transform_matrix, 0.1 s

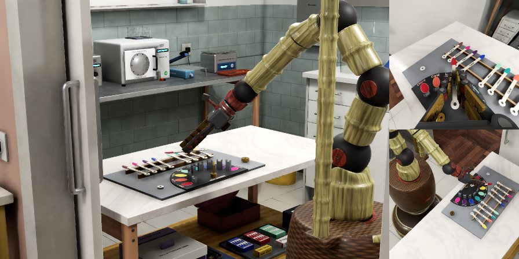R 547 206 110, 46 55 -70, 77 -64 1, 10. Camera -992 1401 648, 76 -61 -24, -63 -78 -1
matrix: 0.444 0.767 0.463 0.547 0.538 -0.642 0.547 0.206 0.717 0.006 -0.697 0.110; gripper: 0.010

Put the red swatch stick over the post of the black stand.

matrix: 0.256 0.928 0.272 0.507 0.635 -0.374 0.676 0.213 0.729 -0.001 -0.685 0.108; gripper: 0.006
